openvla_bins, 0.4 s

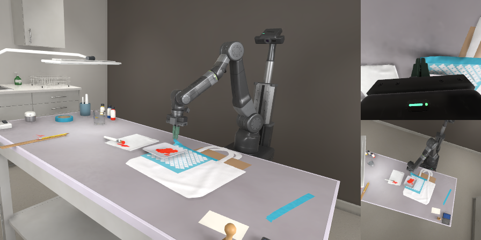R -27 93 1347, -8 98 20, 83 18 -52, 2. Camera 450, 7 -97 -23

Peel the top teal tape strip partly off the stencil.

117 131 127 127 125 123 0
